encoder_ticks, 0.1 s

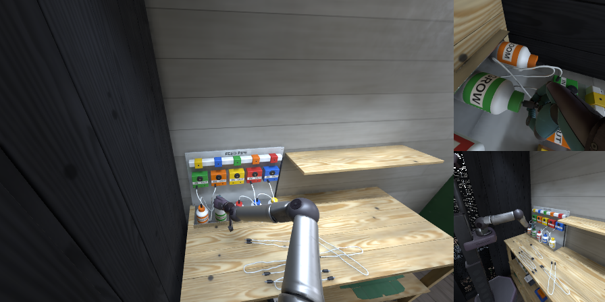R joints 30 80 49 84 -21 -24 -113, 758 81 164, 85 -24 -47, 28 96 1, 0, tips 14 44 104, 20 49 107, 6 46 60, -10 43 56, -22 42 50. Torso joints 835. Base. Camera 30 141 929, 87 -11 -47, -13 -99 0
2387,2962,2611,3000,1807,1778,761,0,14,44,104,20,49,107,6,46,60,-10,43,56,-22,42,50,835,0,0,2048

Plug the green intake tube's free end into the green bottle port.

2387,2977,2606,3001,1795,1771,757,0,22,68,85,26,26,85,7,45,63,-10,44,56,-21,41,51,834,0,0,2048
